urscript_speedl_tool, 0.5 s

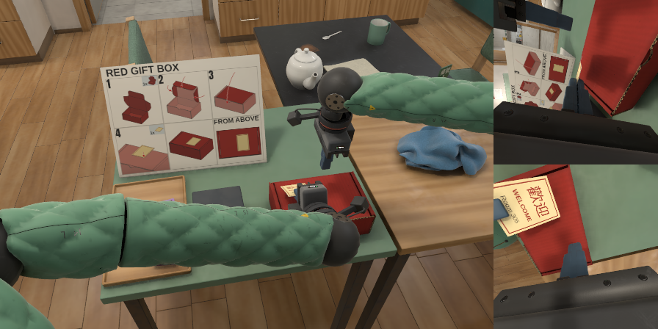R 173 626 629, -1 100 3, -13 -3 99, 0. L 103 628 535, -14 47 87, 7 88 -46, 0. Base. Camera 1566, -1 71 71, 100 2 0

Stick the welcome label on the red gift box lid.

speedl(in_tool([-0.002, 0.000, 0.000, 0.00, 0.01, 0.00]), a=5) # right
rq_move(255) # right
speedl(in_tool([0.145, -0.008, 0.023, 0.00, 0.00, 0.00]), a=5) # left
rq_move(255) # left
set_base([0.000, 0.000, 0.000])
